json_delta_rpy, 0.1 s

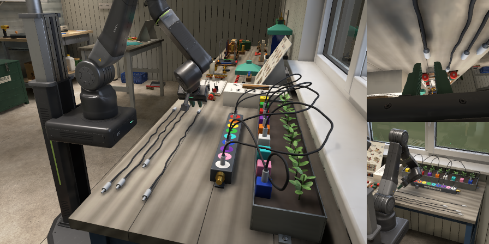R 460 88 904, 1 71 -71, -100 1 0, 19. Base. Camera 678 -957 1278, -24 89 -39, 97 25 -1

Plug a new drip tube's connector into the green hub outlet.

{"arm": {"position": {"x": 1.0, "y": 7.3, "z": -7.4}, "rotation": {"roll": -0.1, "pitch": 0.0, "yaw": 0.3}}}
